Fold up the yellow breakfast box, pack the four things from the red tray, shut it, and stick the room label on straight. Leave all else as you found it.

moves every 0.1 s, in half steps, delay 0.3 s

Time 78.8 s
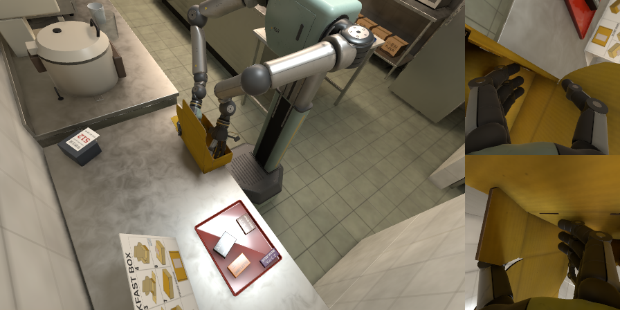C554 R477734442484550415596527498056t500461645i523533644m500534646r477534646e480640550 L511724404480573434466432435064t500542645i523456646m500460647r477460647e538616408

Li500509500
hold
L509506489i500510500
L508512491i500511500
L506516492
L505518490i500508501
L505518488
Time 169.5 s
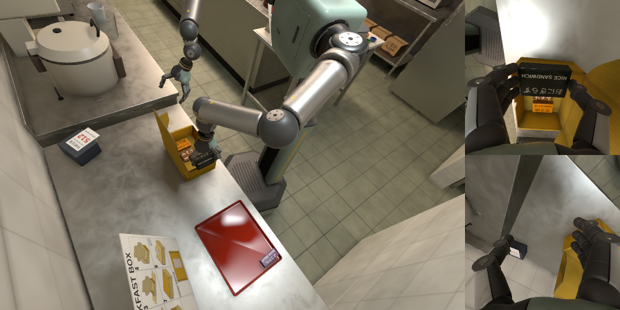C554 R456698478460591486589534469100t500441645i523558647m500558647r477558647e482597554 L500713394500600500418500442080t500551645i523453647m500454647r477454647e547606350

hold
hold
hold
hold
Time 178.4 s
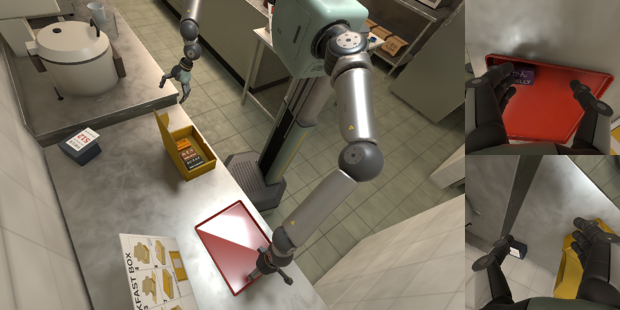C554 R456698477460591486589534469100t500441645i523558647m500558647r477558647e482597554 L564734290500600500424500435094t500557645i523445647m500445647r477446647e597606330

L496500499
L487502493
L482502489
L477502486
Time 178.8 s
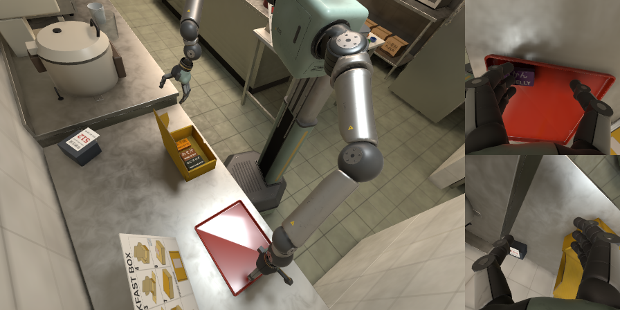C554 R456698477460591486589534469100t500441645i523558647m500558647r477558647e482597554 L564735290500600500424500435094t500557645i523445647m500445647r477446647e597606330

L477500486m500503500
L477500486m500505501
L484500490
Lm500506501
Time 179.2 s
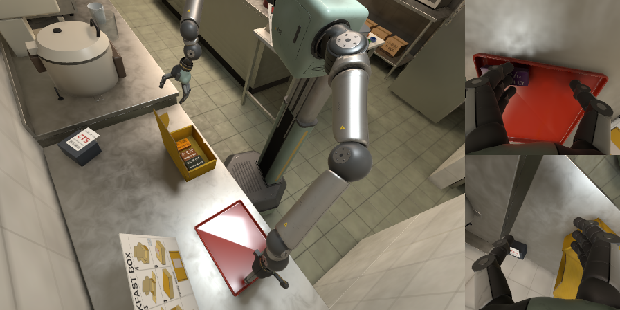C554 R456698477460591486589534469100t500441645i523558647m500558647r477558647e482597554 L560736287500600500424500435098t500557645i523445647m500441646r477446647e592609331

L498500501m500507501
Lm500508501
hold
Lm500507501
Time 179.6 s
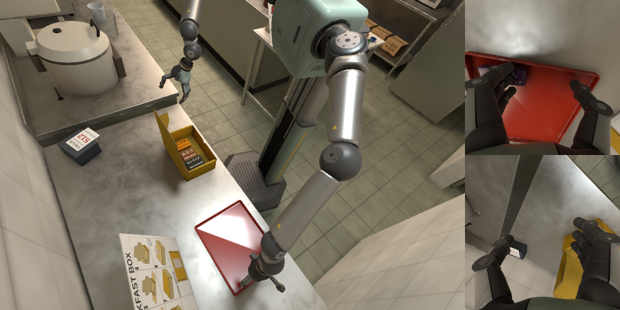C554 R456698477460591486589534469100t500441645i523558647m500558647r477558647e482597554 L557736285501600500424501435097t500557645i523445647m500442646r477446647e588611332

L501494502500500500500m500507501
L501486504
L509476510499500503500m500501501
L521464519m500497500
L535462531m500496500
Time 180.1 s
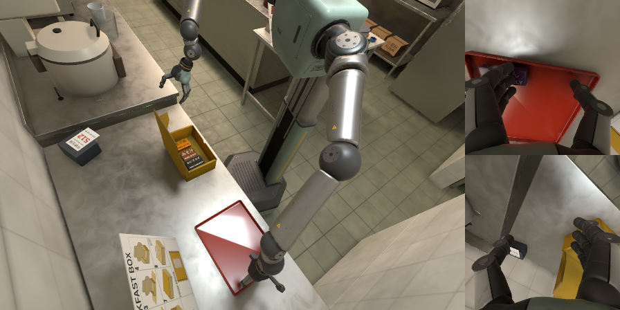C554 R456698477460591486589534469100t500441645i523558647m500558647r477558647e482597554 L557735285501600500424501435094t500557645i523445647m500445646r477446647e587611333

L545464543
L542472541
L531480532
L517490520500500500500
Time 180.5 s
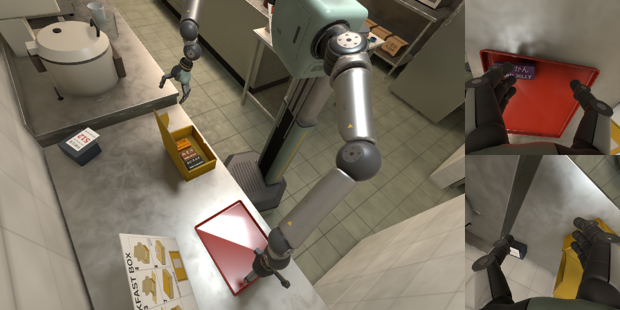C554 R456698477460591486589534469100t500441645i523558647m500558647r477558647e482597554 L561729288500600500424500435092t500557645i523445647m500447647r477446647e597604330

L505494509
hold
L501498502
hold
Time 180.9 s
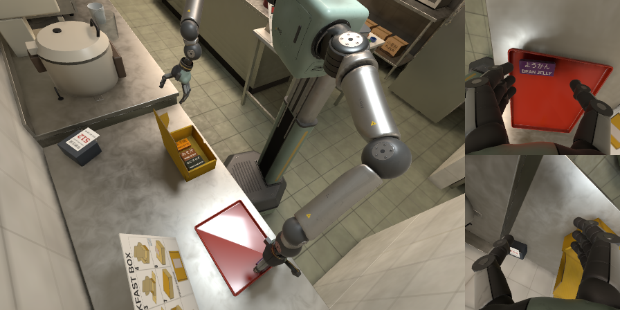C554 R456698477460591486589534469100t500441645i523558647m500558647r477558647e482597554 L567725295500600500424500435093t500557645i523445647m500446647r477446647e608599329

hold
hold
hold
L504508505500502500500
L504520507500504500500
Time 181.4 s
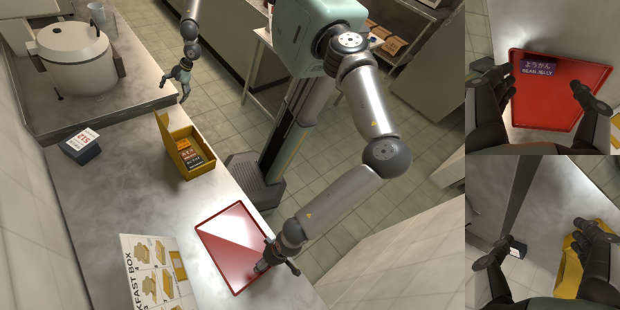C554 R456698477460591486589534469100t500441645i523558647m500558647r477558647e482597554 L568725295500600500424500435093t500557645i523445647m500446647r477446647e609599329

L507534508500504500500
L506542506500504500500
L504540507
L503534503
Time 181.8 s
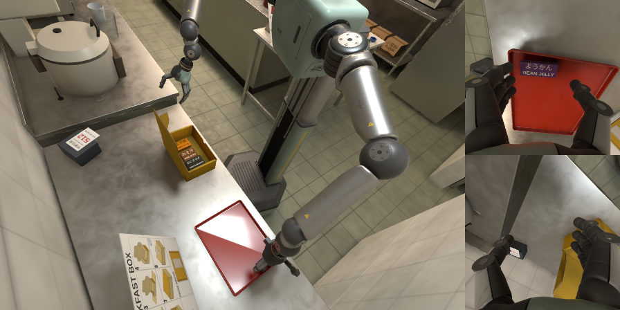C554 R456698477460591486589534469100t500441645i523558647m500558647r477558647e482597554 L568728295500600500423500436093t500557645i523445647m500446647r477446647e607600329

L503522501
L501512504
hold
hold
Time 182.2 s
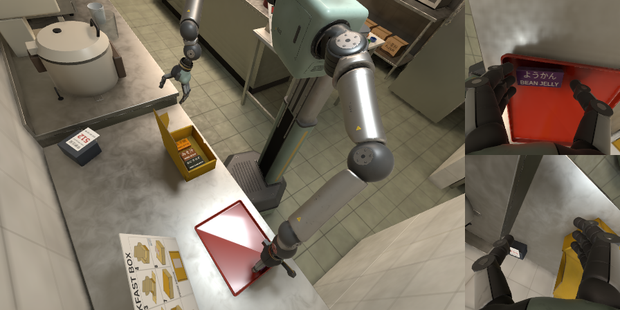C554 R456698477460591486589534469100t500441645i523558647m500558647r477558647e482597554 L569737296500600500422500438093t500557645i523445647m500446647r477446647e603605330

L501498502
hold
Lt500497500i500502500r500501500
Lt500494500i500505500m500504500r500505500
Lt500491500i500508500m500507500r500508500
Lt500489500i500510500m500510500r500511500
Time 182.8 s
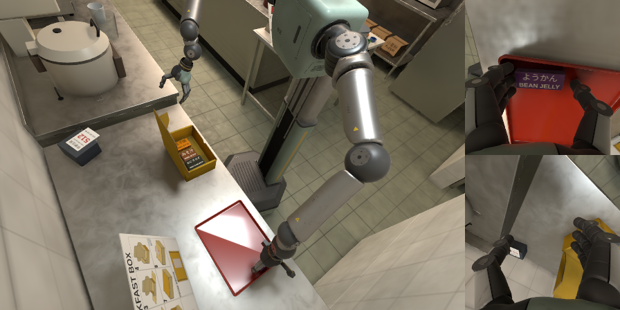C554 R456698477460591486589534469100t500441645i523558647m500558647r477558647e482597554 L569739296500600500422500438093t500557645i523445647m500446647r477446647e602606330

Li500511500m500511500r500511500
Lt500494500i500512500m500511500r500512500
Lt500503500i500501500m500499500r500499500
Lt500497500i500501500m500500499r500498500
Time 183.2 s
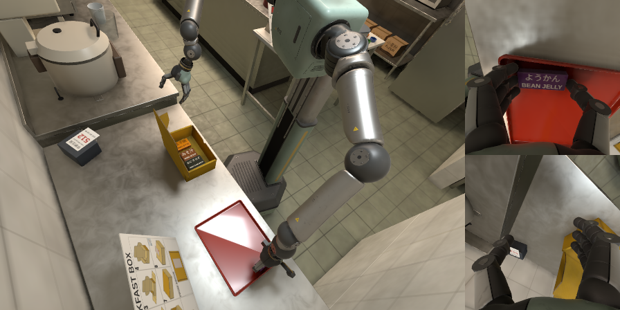C554 R456698477460591486589534469100t500441645i523558647m500558647r477558647e482597554 L569739296500600500422500438078t500548645i523454647m500453647r477455647e602606330

Lt500490500i500502500m500502500r500499500
Lt500489500i500503500m500505500r500503500
Lt500487499i500508499m500509499r500507499
Li500510499m500511499
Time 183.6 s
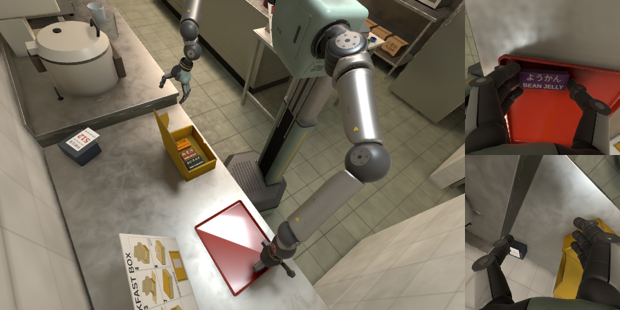C554 R456698477460591486589534469100t500441645i523558647m500558647r477558647e482597554 L569739296500600500422500438078t500550645i523456647m500454647r477458647e602606330

Lt500488499r500505499
hold
L501496502
hold
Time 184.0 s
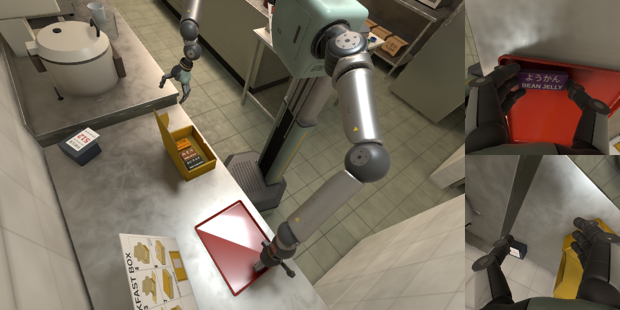C554 R456698477460591486589534469100t500441645i523558647m500558647r477558647e482597554 L569739296500600500422500438075t500547645i523456646m500454647r477465646e602606330

L501494502
L501484502
L499470504
L494452514
L484444528
L465450555500502500500
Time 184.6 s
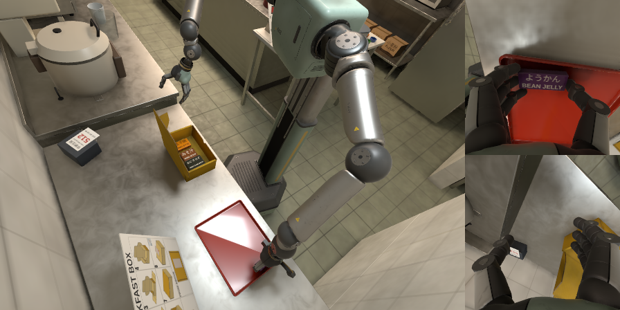C554 R456698477460591486589534469100t500441645i523558647m500558647r477558647e482597554 L569737296500600500422500438075t500547645i523456646m500454647r477466646e602605330

L448464581
L434474598500502500500e480492498
L427480607500502500500e461496497
L427482607500502500500
